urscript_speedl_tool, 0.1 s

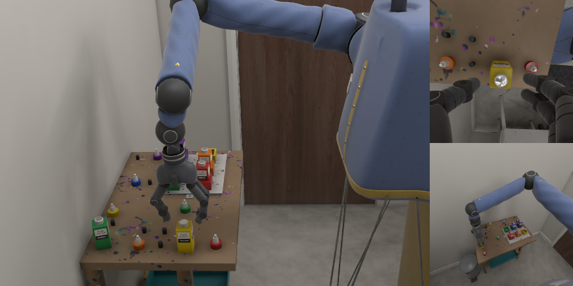R -142 824 1159, 3 100 0, 100 -3 -6, 69, tips 0 -47 176, 15 45 178, -15 45 178. Base. Camera 946, -3 46 89, 100 6 0

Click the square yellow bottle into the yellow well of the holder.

speedl(in_tool([0.000, -0.002, 0.063, 0.00, 0.00, 0.00]), a=5)
rq_move(140)
set_thumb([0.000, 0.017, 0.005])
set_index([0.000, -0.019, 0.000])
set_middle([0.000, -0.022, 0.000])
set_base([0.000, 0.000, 0.00])
